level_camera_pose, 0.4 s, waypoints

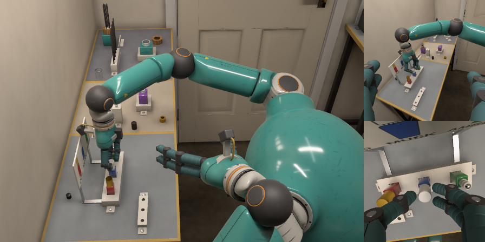R -210 847 788, 0 100 0, 10 0 99, 24, tips 0 -21 145, 12 20 147, -12 20 146. L 28 563 559, -45 33 83, 89 17 42, 126, tips 0 75 145, 12 -74 147, -12 -74 147. Base. Camera 937, 0 66 75, 100 0 0
R448712447500600500510500599024t500500500i500500500m500500500 L507641390455533583589517542126t500500500i500500500m500500500 B500500500

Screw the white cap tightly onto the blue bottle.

R448712447501600501435499576024
